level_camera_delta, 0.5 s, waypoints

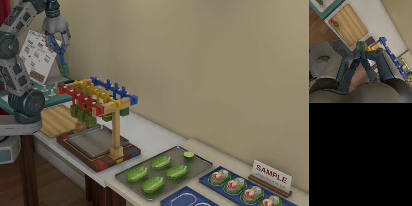R -398 448 1623, 7 97 24, 77 10 -63, 9, tips 0 -14 156, 14 0 156, 0 14 156, -15 0 156. Base. Camera 879, 1 39 92, 100 -3 0

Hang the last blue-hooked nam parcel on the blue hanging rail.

R586503473506581511491t500505498i491500496m500491496r508500496 B500500501
